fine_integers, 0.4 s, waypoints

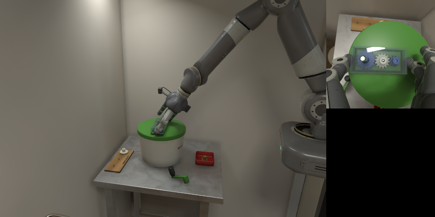R 668 5 202, 54 6 -84, 20 -98 6, 116, tips 0 -73 176, 30 95 177, 0 66 178, -30 98 175. Camera 269 914 612, 37 -87 -32, -92 -39 0
66763,466,20215,29908,3248,8936,11600,0,-7324,17577,3034,9480,17651,0,6606,17789,-3034,9832,17521

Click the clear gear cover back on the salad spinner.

66767,463,20311,29932,3232,8902,11560,0,-7456,17578,3034,9469,17659,0,6707,17796,-3034,9793,17541
